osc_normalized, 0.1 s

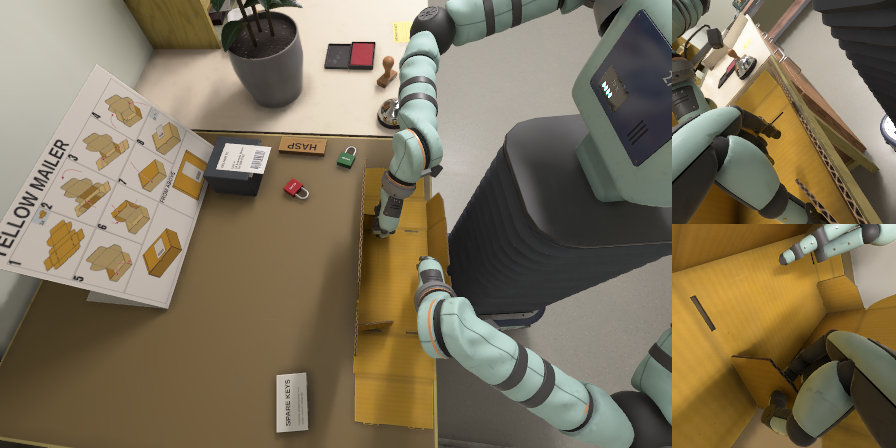R 470 66 40, 39 -25 -89, 15 97 -21, 0, tips 15 28 90, 17 40 90, 5 38 52. L 384 203 42, 1 -6 -100, 4 100 -6, 60, tips 13 9 103, 13 -89 103, 5 -36 63. Base. Camera 520 371 680, 5 -44 -90, -100 4 -7

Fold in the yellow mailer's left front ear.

[0.000, 0.000, 0.000, 0.000, 0.000, 0.000, 0.99, 0.000, 0.000, 0.000, 0.000, 0.000, 0.000, 0.000, 0.000, 0.000, -0.012, -0.003, 0.000, 0.000, 0.000, 0.000, -0.46, 0.000, 0.000, 0.000, 0.000, 0.000, 0.000, 0.000, 0.000, 0.000, 0.000, 0.000, 0.000]
